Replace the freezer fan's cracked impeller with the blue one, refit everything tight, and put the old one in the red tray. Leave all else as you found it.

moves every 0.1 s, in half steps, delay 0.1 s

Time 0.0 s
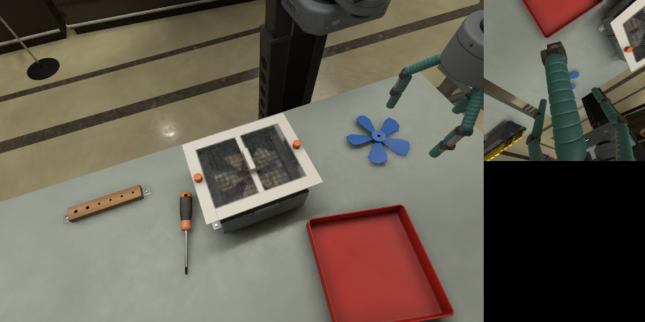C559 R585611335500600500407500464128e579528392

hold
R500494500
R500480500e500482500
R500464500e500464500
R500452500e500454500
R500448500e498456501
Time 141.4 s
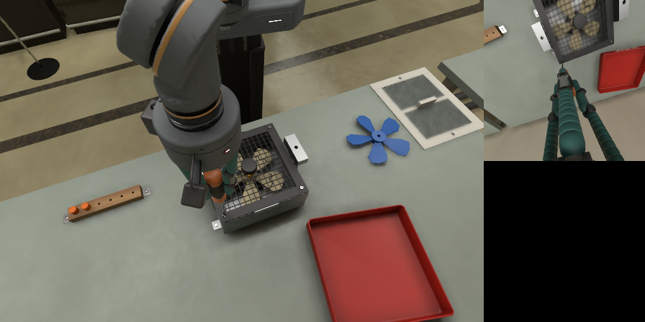C559 R484610303500600500558500581031e486514358

R499504501500380500500
R500504500501380501500
R500504500501380501500
R497504500503380500500
R497504500501378499500
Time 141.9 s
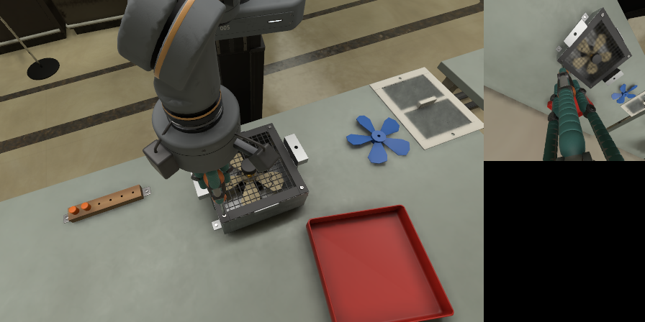C559 R484610303500600500455500589031e484515358

R499504501501378501500
R500504500501380501500
R500504500501380501500
R499504499501380501500
R499504501501380501500
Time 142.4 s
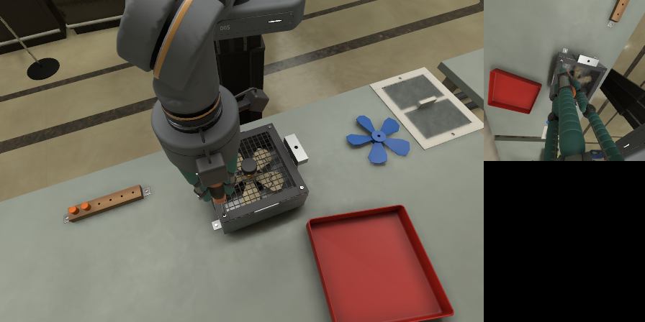C559 R484610303500600500400500500031e481515358

R500504500501378501500
R500504500501378501500
R500504500501380501500
R500504500501380501500
R500504500501380501500
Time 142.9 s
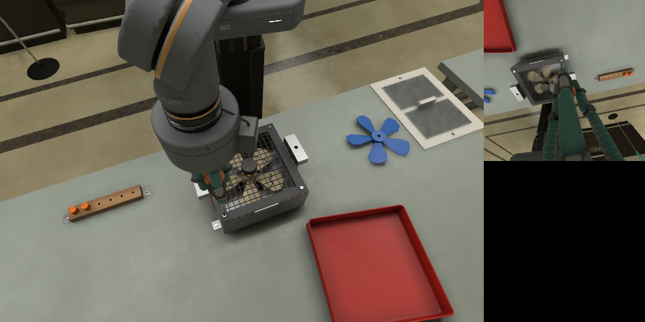C559 R485610303500600500455500411031e480516358

R500504500501380501500
R499504501500380500500
R499504501500380500500
R500504500500380500500
R500504500501386501500
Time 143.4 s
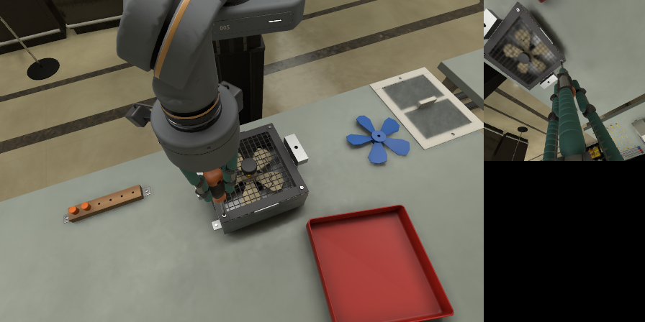C559 R485610303500600500558500419031e478517359

R500504500501428501500
R500504500500472500500
hold
hold
R500500500
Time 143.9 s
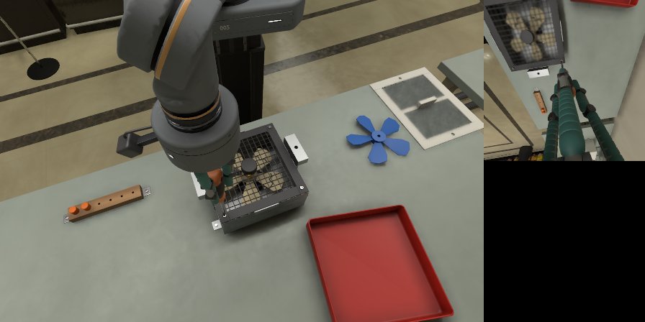C559 R485610303500600500581500441031e478517358

R500498500500508500500
R500496500500548500500
R500496500500592500500
R500498500500614500500e500500500
R500500500500618500500
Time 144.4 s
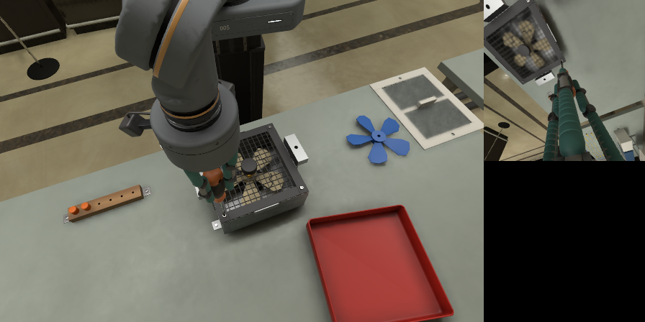C559 R485609303500600500537500407031e478517359

R499500499500618500500
R499500499500618500500
R500500500500618500500
R500500500500618500500
R499500501500618500500
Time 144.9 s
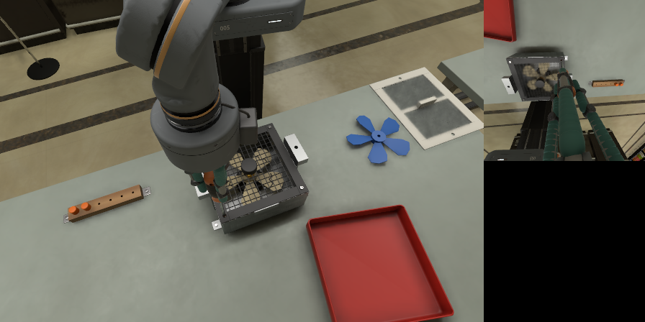C559 R484609303500600500434500425031e479516358

R499500501500618500500
R499500501500618500500
R499500501500620500500
R500500500501618501500
R500500500501618501500
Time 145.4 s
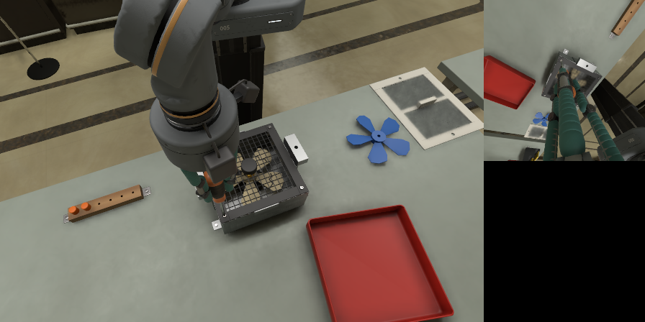C559 R484609303500600500403500524031e482515358

R500500503500618500500
R500500503500618500500
R500500503500618500500
R501500501501620501500
R501500501501620501500e504500498
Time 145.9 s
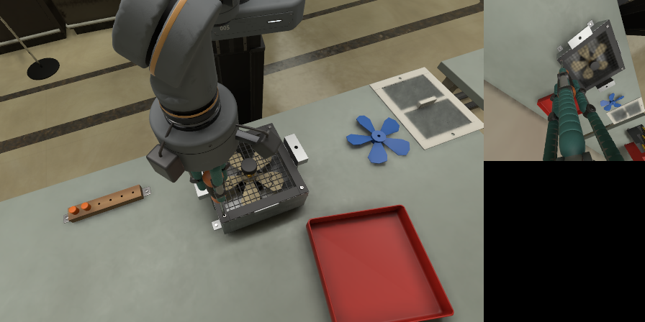C559 R484609303500600500477500597031e485514359

R500500500500618500500
R499500501500618500500
R500500500500618500500
R503504500501618501500
R503506500500602500500
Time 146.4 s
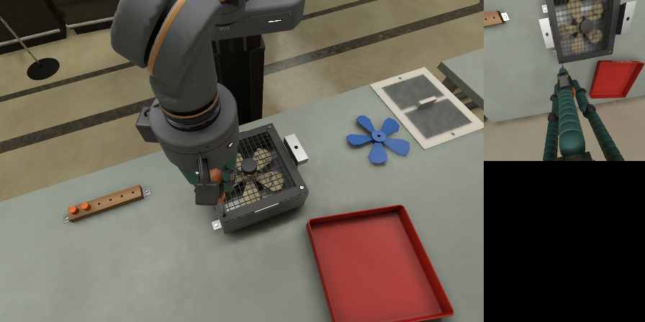C559 R485610303500600500576500564031e487514358

R500506500500522500500
R499504501500434500500
R497504500503388500500
R497504500503380500500
R499504501501378501500
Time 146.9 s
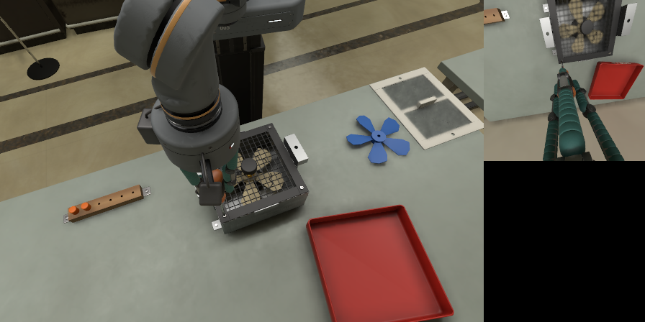C559 R484610303500600500540500592031e486514358

R499504501500378500500
R499504501501380501500
R499504499503380500500
R499504499503378500500
R499504501501378501500
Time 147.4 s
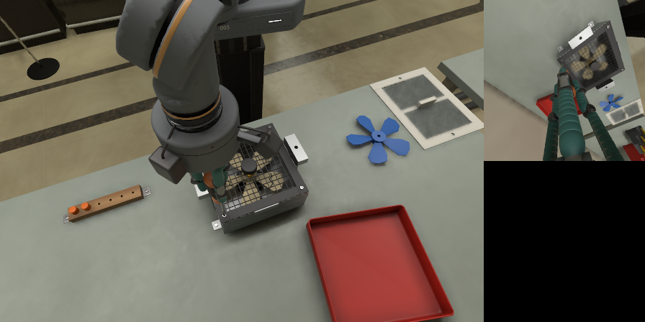C559 R484610303500600500436500577031e483515358

R499504501500378500500
R499504501501378501500
R499504499501380501500
R499504499501380501500
R499504499501378501500
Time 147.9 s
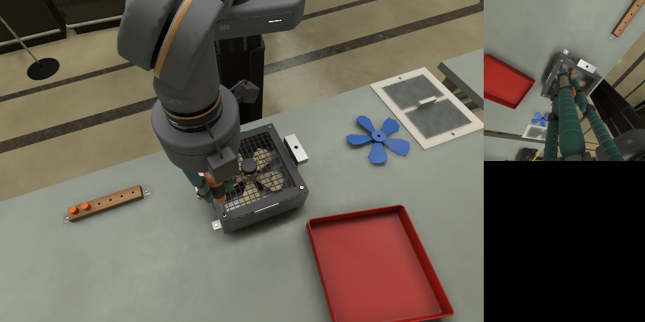C559 R484610303500600500402500478031e481515358

R500504500501378501500
R500504500501378501500
R499504501501380501500
R499504501500380500500
R499504501500378500500
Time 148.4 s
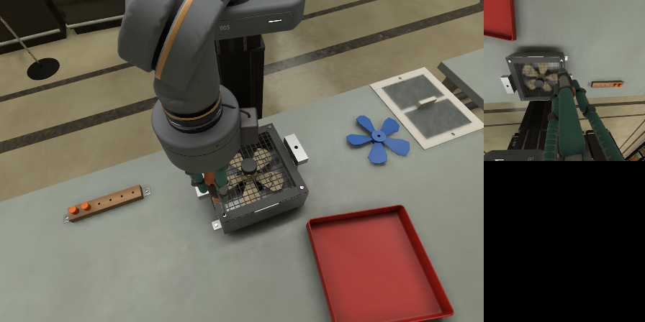C559 R485610303500600500474500403031e479516359

R500504500501378501500
R500504500501378501500
R501504501501380501500
R500504503500388500500
R500504503500428500500
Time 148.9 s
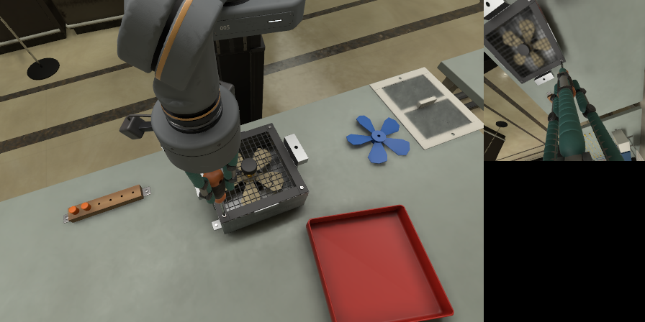C559 R485610303500600500573500432031e478517358

R500504500500470500500
hold
R500504500
hold
R500496500
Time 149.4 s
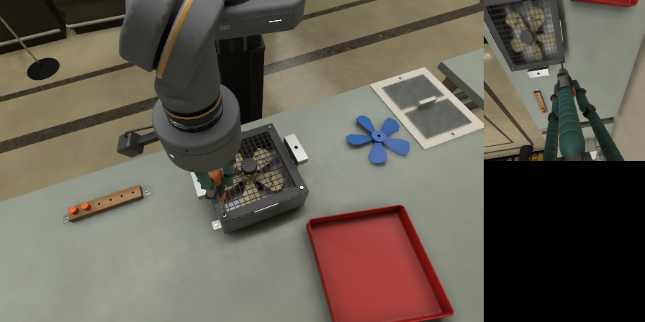C559 R485610303500600500581500441031e478517359

R499488501500502500500
R496472504500518500500
R493462510500538500500
R488466519500564500500e489488523
R484478523500586500500
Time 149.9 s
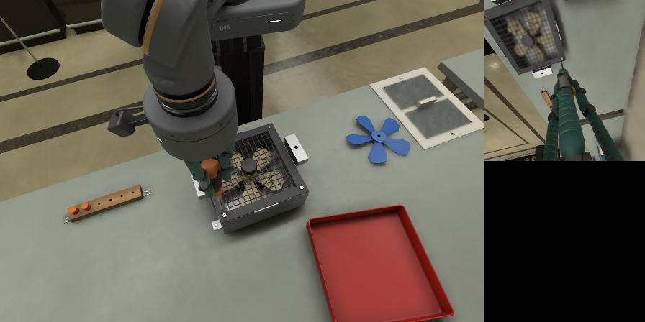C559 R483603305500600499561500421031e477514362

R479488527501600499500
R481494529501606499500
R481498529500608500500
R481498529500606500500
R479498530501606499500
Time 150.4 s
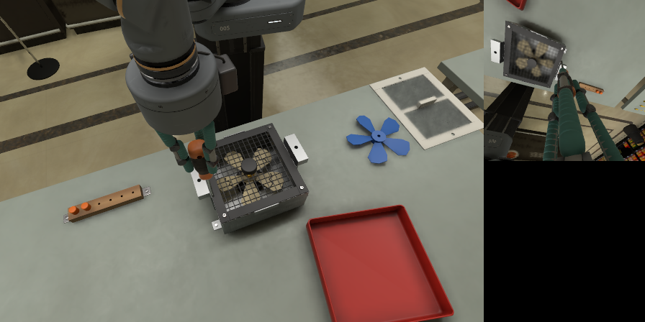C559 R478601313500600499470499404031e474510370

R479500530503608500500
R481500529501608501500
R481500529500608500500
R481500532500608500500
R479498530500606500500
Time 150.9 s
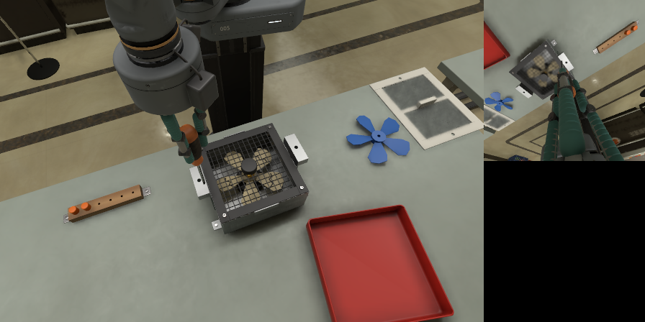C559 R473601321500600500404500473031e473506376

R481498529500606500500
R481500529501608499500
R481500529503608500500
R481500529501606501500
R482498527500602503500
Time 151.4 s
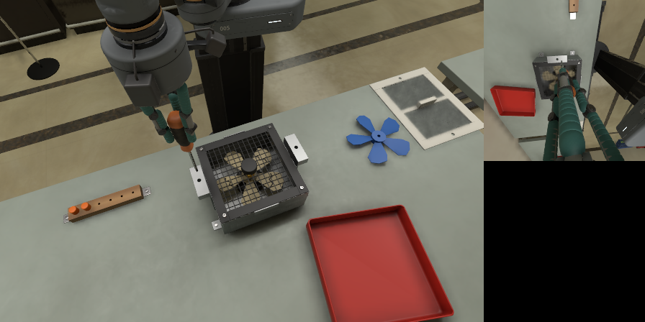C559 R467601329500600500425500566031e474504382

R485498527500592500500
R489500520500568500500
R492500512501544501500e496496510
R496500504501522501500e494498503
hold
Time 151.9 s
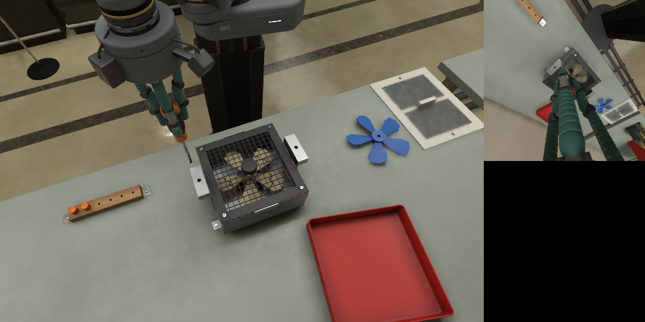C559 R465601333499600500471499596031e475503386

hold
R501500501500500500500
hold
hold
R500498503500514500500
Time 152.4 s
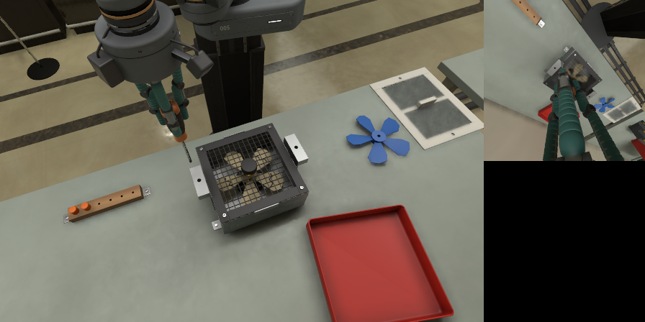C559 R465601333500600500472499596031e475503386

R502500507499532499500
R503500514499558499500
R505500521500582500500
R506500525501596501500
R506500525501602501500
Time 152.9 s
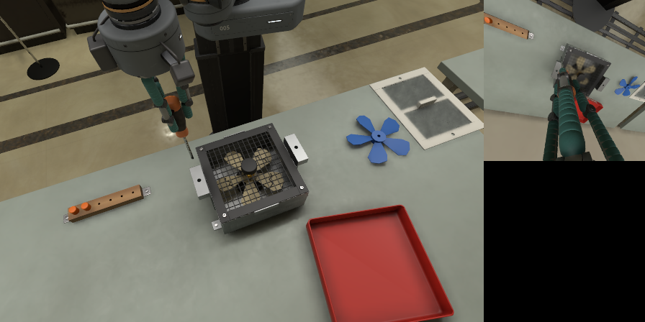C559 R466601338500600500530500595031e478502389

R506500528500606500500
R506500528500608500500
R506500528501608501500
R506500525501606501500
R508502524500600500500
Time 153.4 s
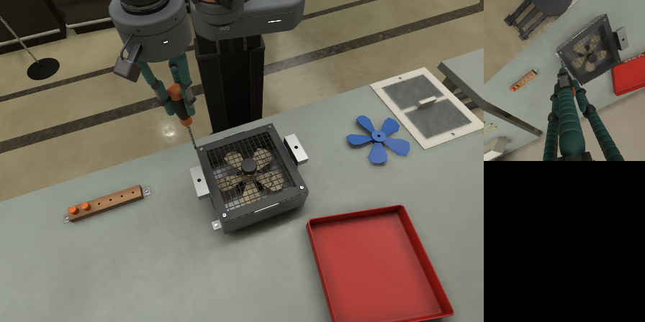C559 R467601345500600500596500527031e486501395

R506502522500590500500
R503504517501566501500
R502502510501542501500
R502502504501522499500
hold
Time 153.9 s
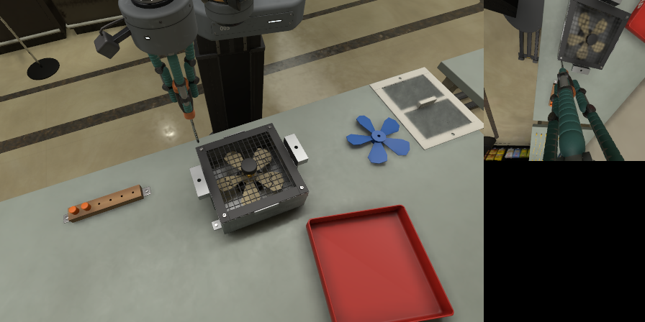C559 R469602349500600500596500473031e490501397

R499500501500500500500
hold
hold
hold
hold
R500510500
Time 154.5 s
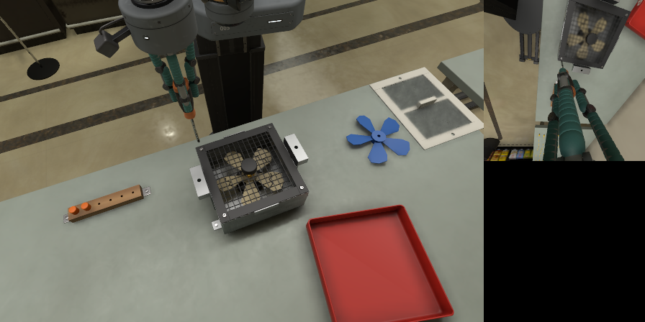C559 R468602349500600500596500473031e490501397

R501522499
R501526499
R500524500
R500518500
R500514500
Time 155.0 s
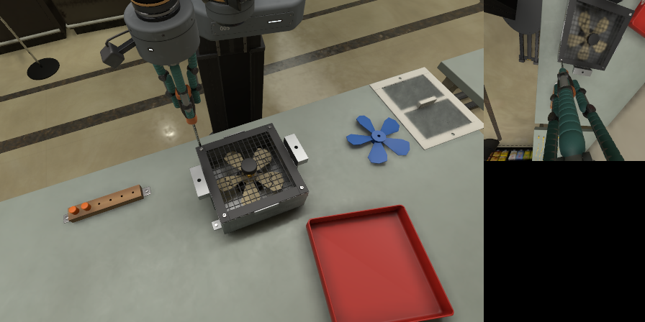C559 R469608349500600500596500473031e489501393

R500510500
R500508500
R500504500
hold
hold
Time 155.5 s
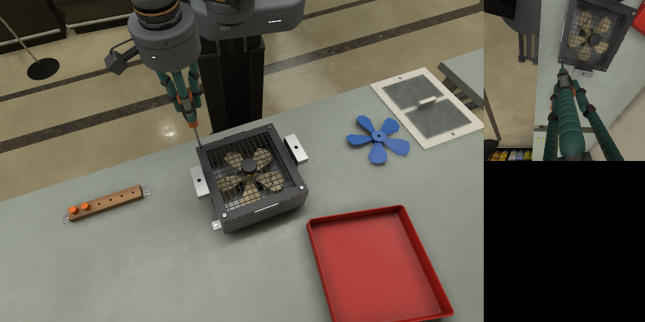C559 R469610349500600500596500473031e488502392

hold
hold
hold
R497500500
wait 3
R500502500
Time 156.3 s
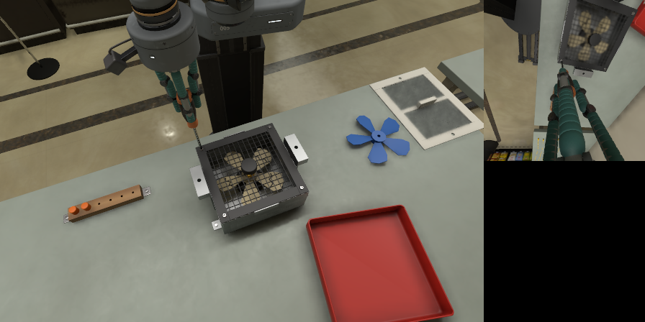C559 R468610349500600500596500473031e488502392

hold
R499504499
hold
hold
R499504499499452501500
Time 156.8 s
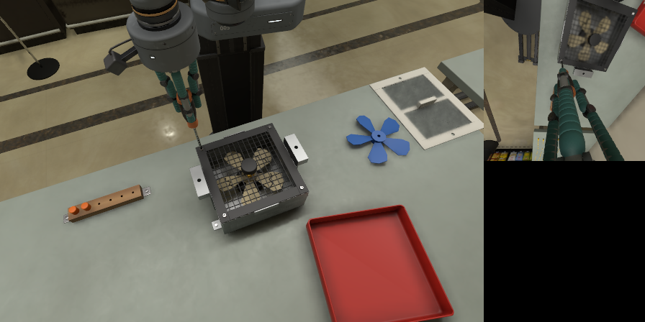C559 R468610348501600500596500473031e488502392

R499504499499402501500e480498509
R499504499499382501500
R497502500499382501500
R499502499499382501500
R499502499499382501500
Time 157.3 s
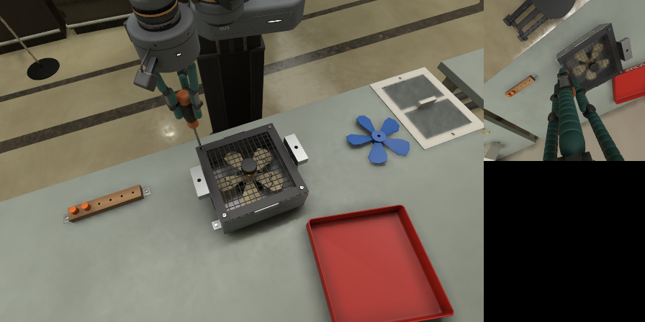C559 R468610349500600500575500567031e483501393

R499502499500382500500
R499502499500382500500
R500502500499380501500
R500502500499380501500
R500502500500382500500
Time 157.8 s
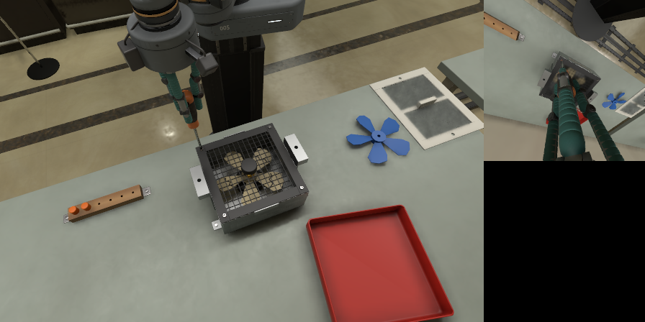C559 R468610348500600500475500597031e477501395

R499502499500382500500
R500502500500382500500
R500502500500382500500
R501502499500382500500
R501502499500382500500
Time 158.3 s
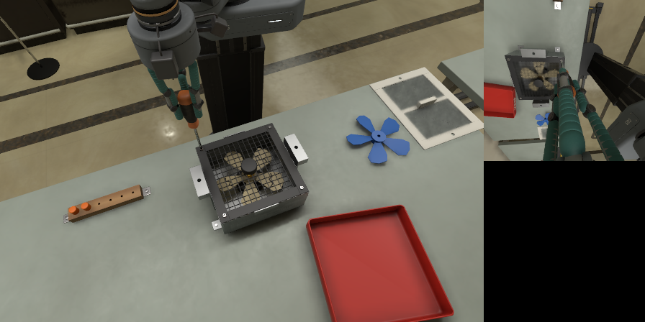C559 R468610348500600500402500522031e472501396

R500502500500382500500
R500502500500382500500
R500502500500382500500
R501502501501382501500
R501502501501382501500
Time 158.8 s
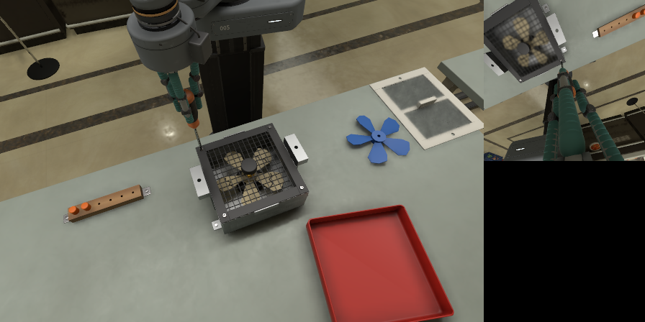C559 R468610348500600500436500423031e468502396

R500502500500382500500
R499502501500382500500
R499502501500382500500
R500502500500382503500
R500502500500392503500
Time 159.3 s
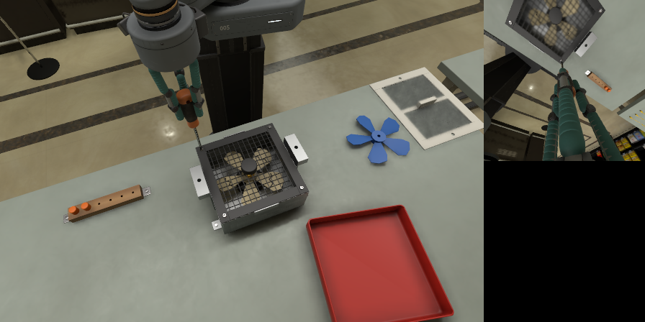C559 R468610348500600500539500408031e464502396

R500502500500432500500
R499502501500474500500
hold
hold
R499498499
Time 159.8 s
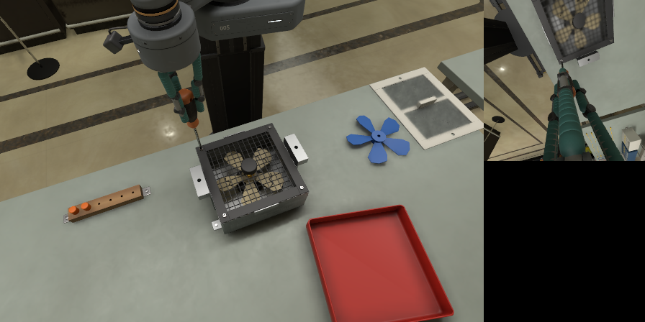C559 R469610348500600500565500424031e464502396

R499496499500510500500
R499496499500550500500
R499498499499592501500
R499500499500614500500
R497500500500618500500
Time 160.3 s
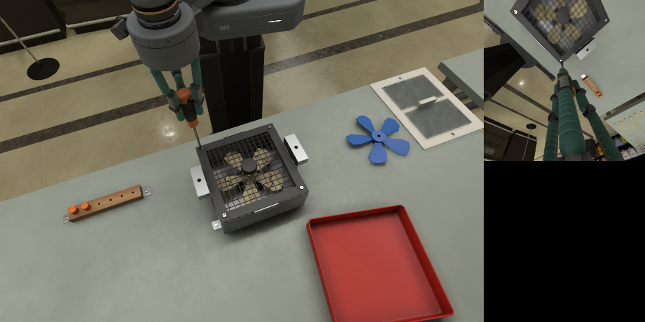C559 R468610348500600500514500401031e465502396

R497500500500618500500e504500498
R499500501501618501500
R497500503501618501500
R499500501500618500500
R500500500500618500500
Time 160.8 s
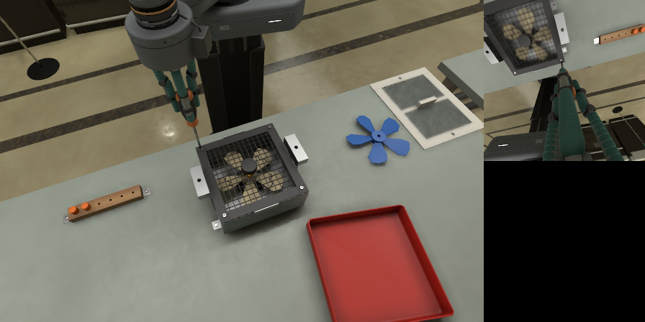C559 R468610348500600500418500442031e467502397

R500500500501618501500
R499500501501618501500
R500500503499618501500
R500502503500618500500
R501502501500618500500
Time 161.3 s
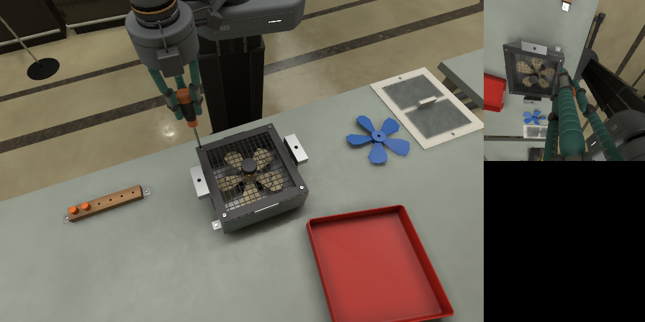C559 R468610349500600500411500546031e472501396

R501500501500618500500
R501500501500618500500
R501500499500618500500
R501500499500618500500
R501500499500618500500
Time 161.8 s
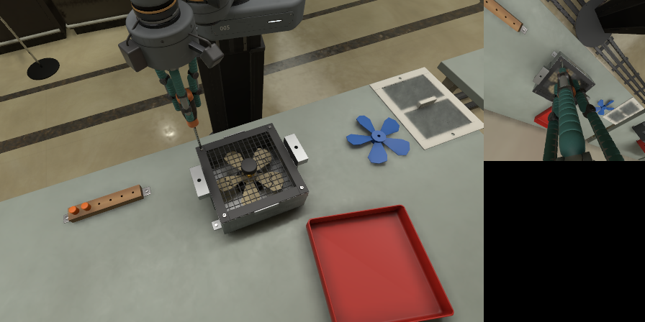C559 R468610349500600500501500600031e478501396

R500500500500618500500
R500500500501618501500
R501500499501618501500
R501504499500618500500e515502493
R501506499500602500500
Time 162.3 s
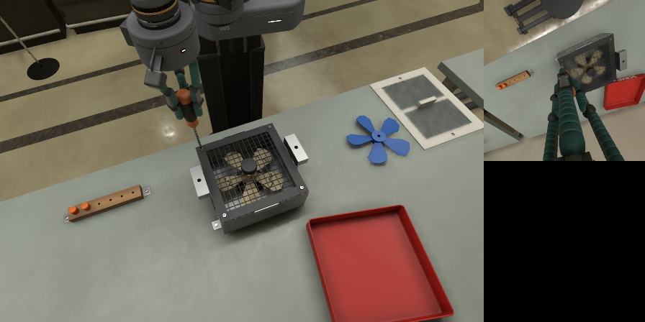C559 R468610349500600500589500545031e484501393

R500504500500520500500
R500504500500432500500
R499504501500388500500
R499504501500380500500
R499504501500380500500
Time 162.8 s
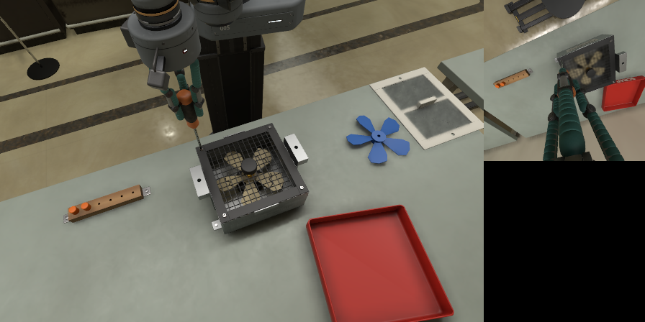C559 R468610349500600500560500580031e482501394

R499504501501380501500
R499504501501378501500
R496504502500378500500
R496504502500378500500e468500502
R497504500501378501500
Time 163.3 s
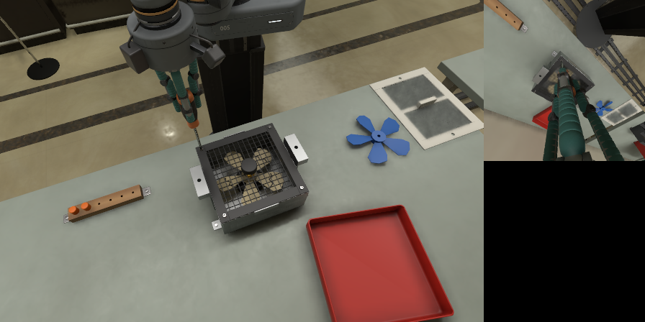C559 R468610349500600499456501590031e476501396

R497504500501378501500
R497504500501380501500
R499504501501380501500
R499504501501378501500
R499504501501378501500
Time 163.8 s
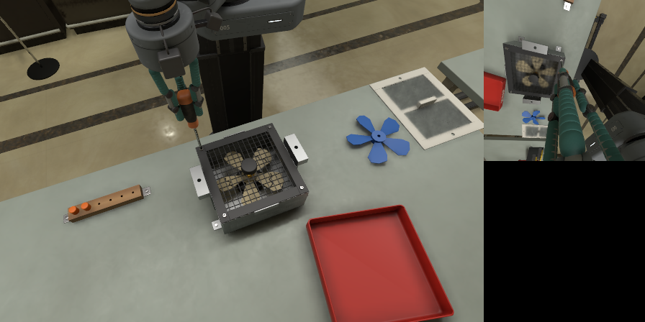C559 R468610348501600500400501502031e470501396

R497504500501378501500
R497504500500378503500
R499504501500380503500
R500504500500380503500
R499504499500378503500
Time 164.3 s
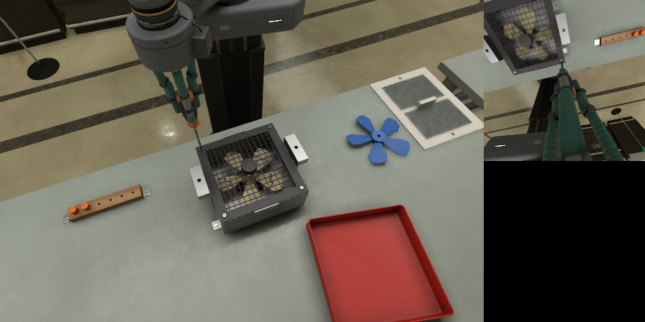C559 R468610348500600500453500412031e466502396

R499504499501378501500
R500504500499378501500
R500504503499378501500
R500504500499386501500
R500504500500428503500
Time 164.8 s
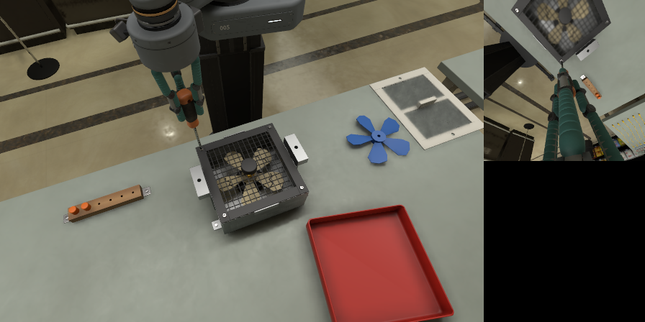C559 R468610348500600500555500417031e463502396

R500504500501472501500
R499504501500492500500
hold
R499504501
hold
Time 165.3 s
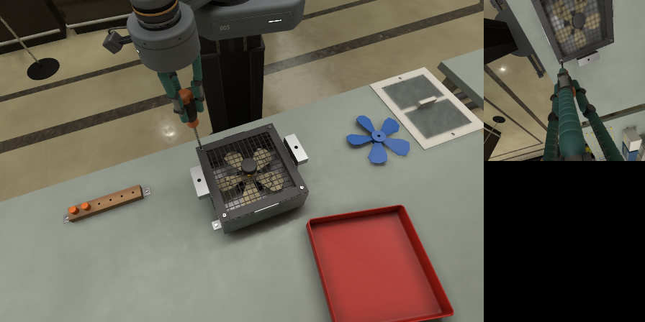C559 R468610348500600500565500424031e463502396

R499500499
R499496499500508500500
R499496499499548501500
R499496501499592501500
R499500501499612501500
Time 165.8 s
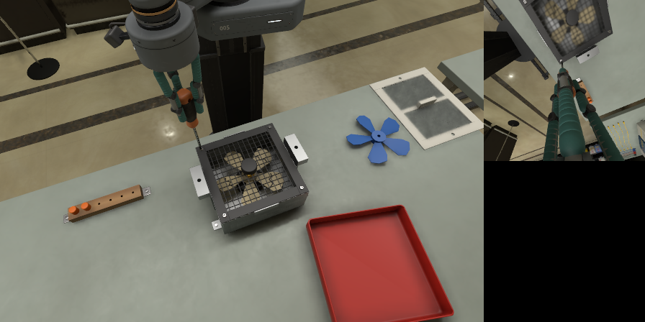C559 R468609348500600500535500406031e464502397

R499500499501618501500
R497500500500618500500
R497500500500618500500
R499500501500618500500
R499500501500618500500
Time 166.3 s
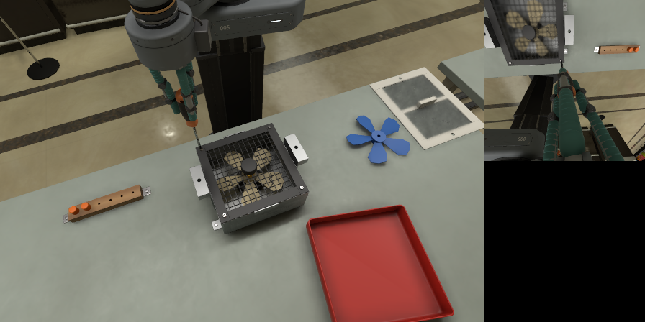C559 R468609348500600500433500426031e467502396

R500500500499618501500
R500500500500618500500e511500500
R500500500500618500500
R499500501500618500500
R501500501500618500500
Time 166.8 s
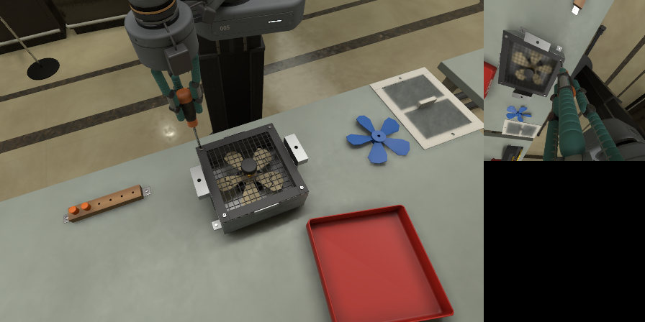C559 R468609349500600500403500526031e471501396

R501500501500618500500
R501500501499618501500
R501500501501620501500
R501500501500618500500
R503500500500618500500
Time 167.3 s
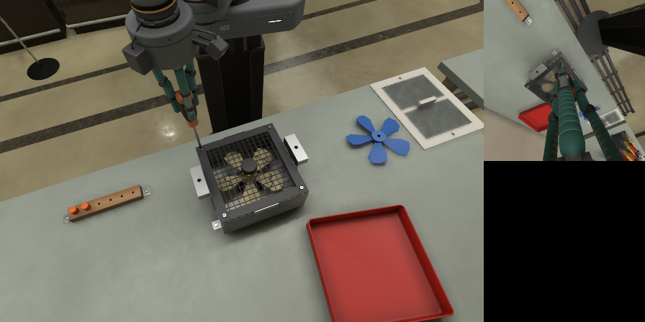C559 R468610349500600500479500598031e477501396

R501500499500618500500
R501500499501618501500e518500493
R501500499501618501500
R500500500500618500500
R500502500499618501500
